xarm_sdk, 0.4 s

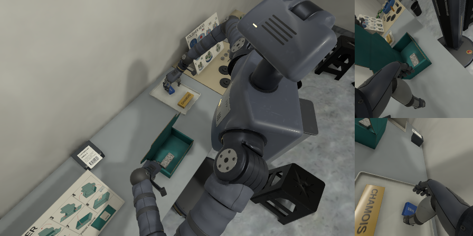R 385 -431 84, 0 0 -100, 70 71 0, 74, tips 14 2 124, 21 91 125, 4 91 125, -13 92 122, -28 93 108. L 338 189 132, 16 15 -98, 31 93 19, 83, tips 15 2 124, 21 -95 125, 4 -96 125, -13 -96 121, -27 -93 108. Base. Camera 219 408 1077, 7 -52 -85, -97 -23 6
right.set_servo_cartesian([385.1, -431.4, 84.2, 179.9, -0.3, 135.5])
right.set_gripper_position(654)
right.move_thumb(14.4, 2.0, 124.4)
right.move_index(20.6, 90.6, 125.2)
right.move_middle(4.1, 91.0, 125.5)
right.move_ring(-12.6, 92.1, 122.0)
right.move_little(-27.5, 93.2, 107.8)
left.set_servo_cartesian([338.0, 189.3, 132.4, 168.7, 6.0, 160.4])
left.set_gripper_position(739)
left.move_thumb(15.0, 2.5, 124.3)
left.move_index(20.7, -95.4, 125.2)
left.move_middle(3.7, -96.4, 125.0)
left.move_ring(-12.9, -96.4, 121.3)
left.move_little(-27.0, -93.4, 107.6)
base.move(0.0, 0.0, 0.0)

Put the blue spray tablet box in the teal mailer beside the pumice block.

right.set_servo_cartesian([417.0, -465.0, 78.7, 180.4, -0.3, 140.6])
right.move_thumb(14.5, 2.1, 124.4)
right.move_index(20.5, 90.8, 125.2)
right.move_middle(4.2, 91.0, 125.3)
right.move_ring(-12.6, 92.3, 122.0)
right.move_little(-27.5, 93.2, 107.9)
left.set_servo_cartesian([338.5, 189.5, 132.4, 168.7, 5.9, 160.4])
left.set_gripper_position(732)
left.move_thumb(15.0, 2.4, 124.4)
left.move_index(20.7, -95.4, 125.0)
left.move_middle(3.7, -96.2, 125.0)
left.move_ring(-12.8, -96.6, 121.3)
left.move_little(-27.7, -96.2, 106.3)
